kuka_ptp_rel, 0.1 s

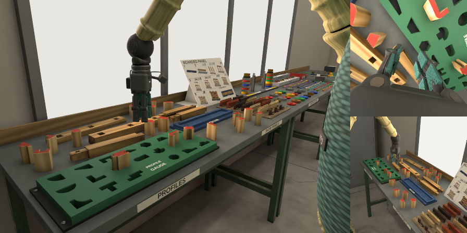R joints 146 -7 -1 107 11 -39 -22, 719 -181 111, 0 1 -100, -27 96 1, 41. Torso joints 549. Base. Camera 300 518 354, 37 -88 -29, -92 -39 1

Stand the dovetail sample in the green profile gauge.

PTP_REL {A1 -0.96, A2 0.73, A3 -2.25, A4 -0.76, A5 1.63, A6 -0.17, A7 3.11}
